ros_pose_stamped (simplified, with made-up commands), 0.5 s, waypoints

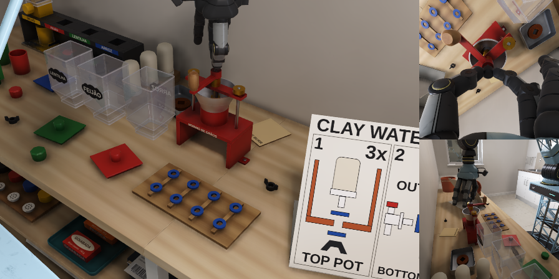R 769 138 265, 2 2 -100, 67 74 3, 14, tips 0 -22 175, 30 96 176, 0 16 177, -30 97 176. Camera 22 -457 728, 62 51 -59, 64 -76 2
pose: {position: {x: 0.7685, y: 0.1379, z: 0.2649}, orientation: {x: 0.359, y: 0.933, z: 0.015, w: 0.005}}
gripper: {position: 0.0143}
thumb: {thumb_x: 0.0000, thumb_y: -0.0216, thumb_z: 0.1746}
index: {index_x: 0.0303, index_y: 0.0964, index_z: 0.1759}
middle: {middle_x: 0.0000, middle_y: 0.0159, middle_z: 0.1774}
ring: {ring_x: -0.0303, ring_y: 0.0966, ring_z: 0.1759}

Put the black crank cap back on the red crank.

pose: {position: {x: 0.7687, y: 0.1377, z: 0.2533}, orientation: {x: 0.359, y: 0.933, z: 0.015, w: 0.005}}
gripper: {position: 0.0001}
thumb: {thumb_x: 0.0000, thumb_y: 0.0066, thumb_z: 0.1608}
index: {index_x: 0.0303, index_y: 0.0961, index_z: 0.1761}
middle: {middle_x: 0.0000, middle_y: -0.0282, middle_z: 0.1495}
ring: {ring_x: -0.0303, ring_y: 0.0962, ring_z: 0.1760}
